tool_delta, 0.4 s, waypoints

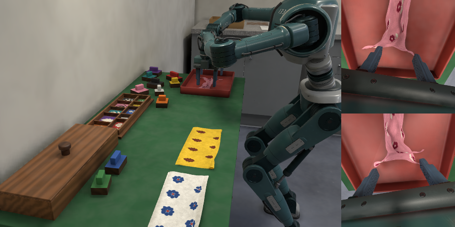R 207 450 1568, 0 100 -1, -99 0 13, 88. L 163 450 1391, 1 100 0, 92 -1 -39, 66. Base. Camera 490, 0 40 92, 100 0 0

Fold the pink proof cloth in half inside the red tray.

R503499500500500496500 L503505501500500503500 B500500500
